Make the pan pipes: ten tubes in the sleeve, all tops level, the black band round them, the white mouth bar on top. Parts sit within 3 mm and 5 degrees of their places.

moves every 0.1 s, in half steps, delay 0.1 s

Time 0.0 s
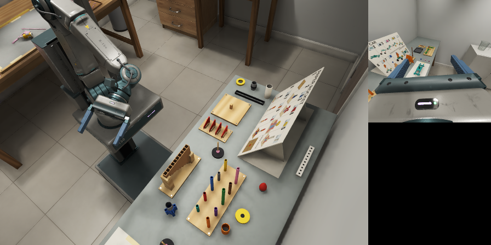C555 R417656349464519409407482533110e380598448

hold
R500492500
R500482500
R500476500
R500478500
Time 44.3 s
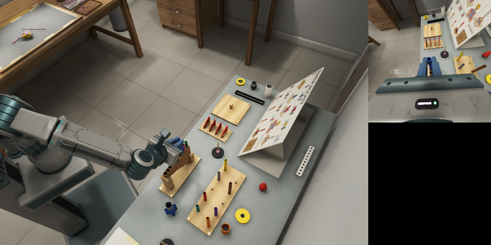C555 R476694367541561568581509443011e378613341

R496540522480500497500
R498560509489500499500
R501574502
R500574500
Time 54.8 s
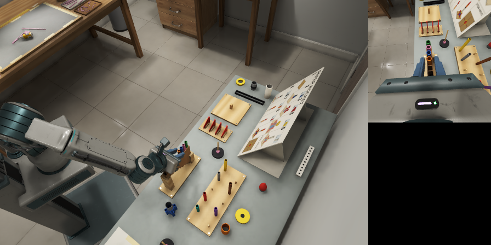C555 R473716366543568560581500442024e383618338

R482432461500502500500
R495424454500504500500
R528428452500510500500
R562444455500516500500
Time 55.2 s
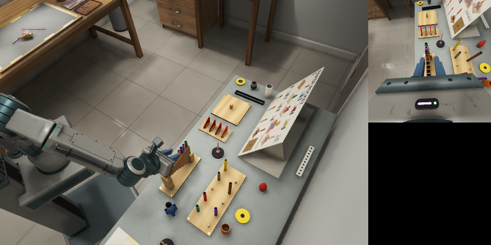C555 R471701357544568558580500439024e376612341

R585484456500520500500
R591524455500522500500
R587554454500522500500
R581566457499520498500
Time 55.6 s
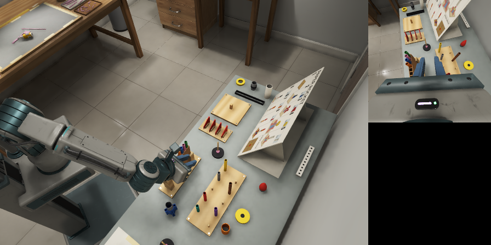C555 R488700348552568552570500429024e382616340

R578572459499520498500
R578574461501520498500
R576572461499518498500e555574475
R570568463500518500500
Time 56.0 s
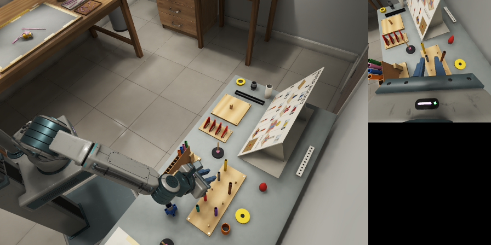C555 R505715339559567544560500420024e395630335

R556554469500516500500
R538538481499510498500
R518520491
hold
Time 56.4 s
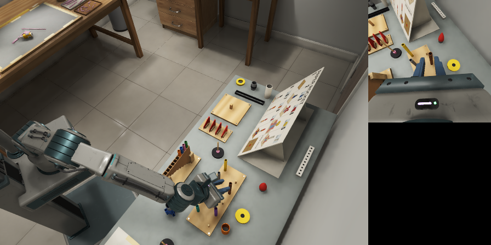C555 R516725334563567539553500415024e404643333

R499500498500502500500
hold
R500500500
R502502501
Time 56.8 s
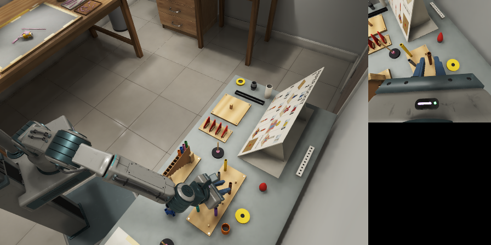C555 R516725333563567538552500414024e405643333

R510512507
R520522513
R525528516
R523524514
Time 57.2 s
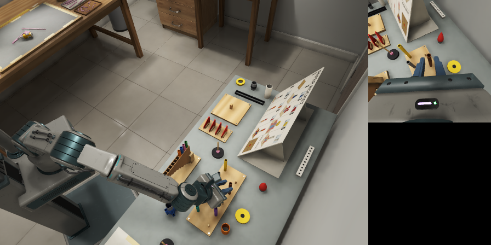C555 R519728335563567538552500414024e407646333

R513514509
hold
hold
R498498501500500500493
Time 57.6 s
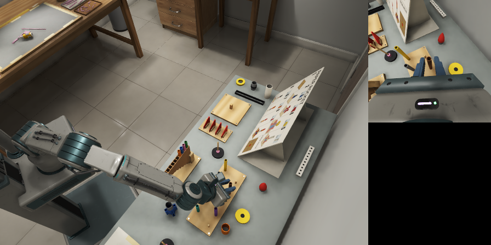C555 R521731337563567538552500414024e409650335

hold
R500500500500500500493
hold
R501500502500500500496
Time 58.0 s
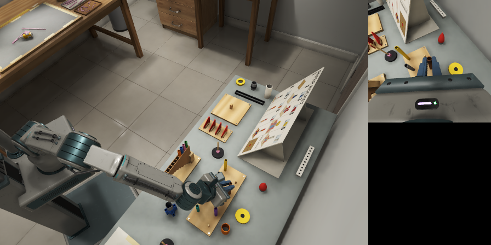C555 R521731337563567538552500414011e409650335

hold
R500500500500500500496
R500500500
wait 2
R500474500
R498444501
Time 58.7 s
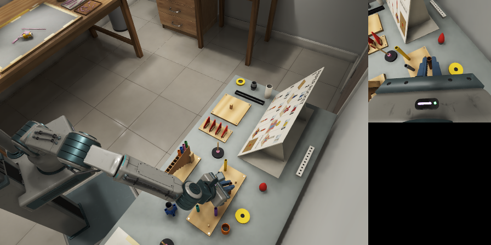C555 R521730337563567538552500414011e409650335

R488418503500496500500
R476414509504494499500
R449424517508488500500
R422440527511480501500
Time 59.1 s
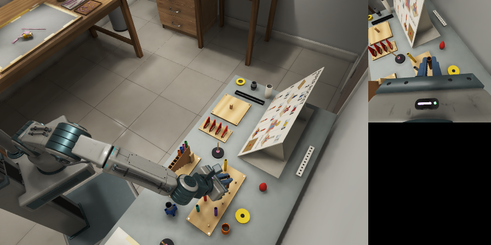C555 R517714338562566541554501416011e405641337

R408450533513476500500
R406452534513474500500
R404452534513474500500
R404452534515474500500
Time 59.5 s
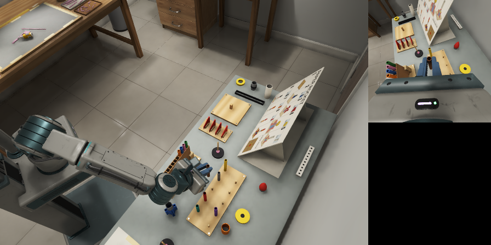C555 R498703345554563556567508427011e393628335

R406454534515474500500
R410458533512476499500
R427476534508482500500
R446494535506488500500e471482500
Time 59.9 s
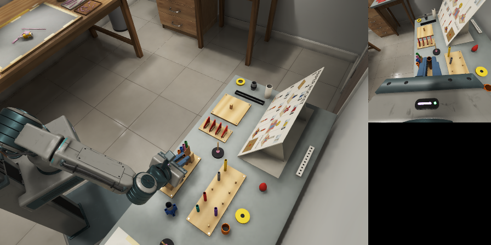C555 R479694351544557570579513440011e381619335

R467510530
R478514523
R490510515500498500500
hold
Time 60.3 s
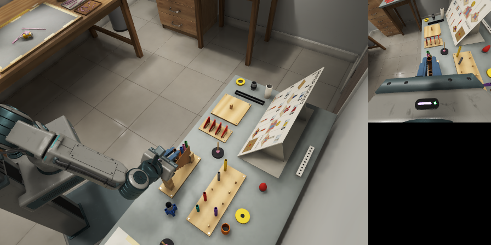C555 R472696357541555572581514443011e377616335

R500502500
hold
R499500502
R498506507
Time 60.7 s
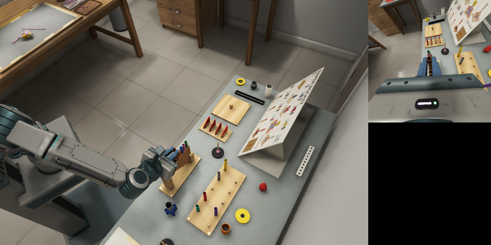C555 R472696358541555573581515443011e377616335

R495512510
R494512508
R499510502
R501508498
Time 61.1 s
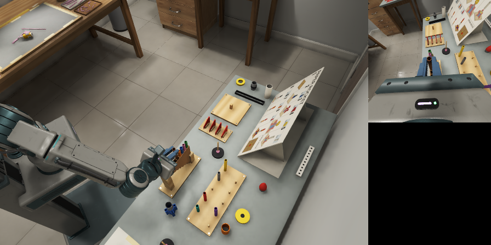C555 R471698359541555573581514443011e377616335

R501506496
R499506502491500498500
R500506513482500497500
R500504513485500498500
